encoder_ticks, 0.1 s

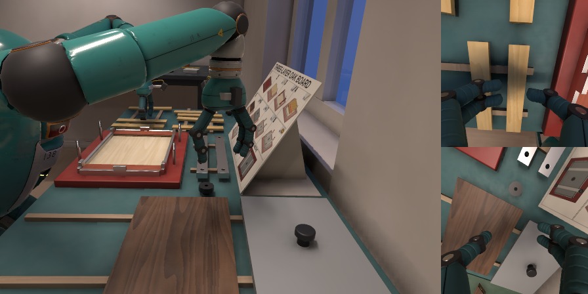R joints 110 71 -60 86 95 -105 16, 570 -279 952, 1 -2 -100, 90 43 0, 71, tips 0 -45 145, 12 44 146, -12 44 147. L joints 133 97 -103 141 -81 76 -26, 358 261 865, 2 2 -100, -7 -100 -2, 33, tips 0 25 129, 12 -25 130, -12 -24 130. Torso joints 365. Base. Camera 492 -827 1178, 12 92 -36, 99 -12 4
3304,2860,1363,3027,3134,859,2227,71,0,-45,145,12,44,146,-12,44,147,3566,3149,880,3650,1122,2916,1756,33,0,25,129,12,-25,130,-12,-24,130,365,0,0,2048

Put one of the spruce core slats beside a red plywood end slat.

3304,2860,1363,3026,3134,859,2227,71,0,-45,145,12,43,147,-12,44,146,3560,3145,878,3650,1113,2910,1761,33,0,26,129,12,-25,130,-12,-24,130,365,0,0,2048
